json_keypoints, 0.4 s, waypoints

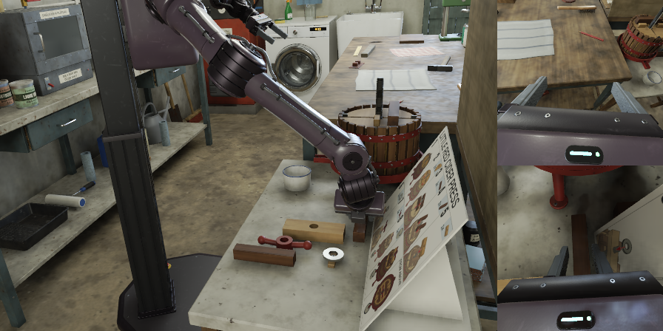R 463 -433 38, 33 58 -74, 87 -50 0, 38. L 483 370 378, 63 -53 -58, -64 -77 0, 110. Base. Camera 26 -1342 624, 16 90 -40, 98 -21 -7
{"right": {"points": [423.4, -503.3, 126.7, 437.9, -418.9, 37.7, 488.6, -447.9, 37.7]}, "left": {"points": [407.8, 433.5, 447.1, 441.1, 320.6, 378.0, 524.8, 420.1, 378.2]}, "base": [0.0, 0.0, 0.000]}

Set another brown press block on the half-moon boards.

{"right": {"points": [424.3, -502.1, 119.8, 449.1, -423.4, 30.8, 479.8, -441.2, 30.7]}, "left": {"points": [407.3, 433.5, 447.3, 440.7, 320.6, 378.2, 524.4, 420.1, 378.4]}, "base": [0.0, -0.1, 0.000]}
